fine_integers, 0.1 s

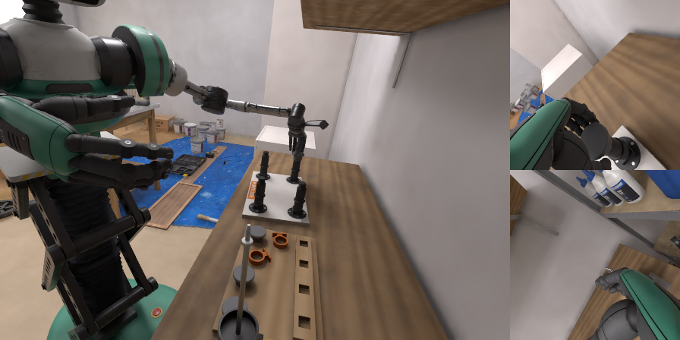R 458 -52 410, 17 99 -3, 91 -17 -39, 96, tips 15 -12 123, 21 106 124, 4 106 125, -13 107 122, -28 104 102. L 347 700 140, 1 0 -100, 27 -96 0, 48, tips 15 -15 124, 21 -79 125, 4 -78 126, -13 -79 122, -28 -81 110. Base. Camera 748 -215 503, -51 75 -42, 80 59 9
45847,-5201,41025,-14882,-8168,-10303,9600,1496,-1203,12307,2111,10566,12423,395,10634,12532,-1254,10670,12162,-2815,10437,10222,34701,69998,14048,-31089,-4314,-107,4831,1502,-1519,12395,2119,-7871,12547,354,-7829,12555,-1262,-7880,12176,-2800,-8080,10967,0,0,0

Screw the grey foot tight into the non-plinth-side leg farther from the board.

45899,-5214,40986,-14882,-8165,-10299,9600,1492,-1201,12307,2112,10562,12425,393,10631,12533,-1256,10666,12164,-2815,10434,10224,34742,69962,14075,-31103,-4270,-93,4432,1502,-1819,12495,2119,-7571,12547,353,-7529,12555,-1262,-7580,12176,-2800,-7980,10967,9,-1,-2
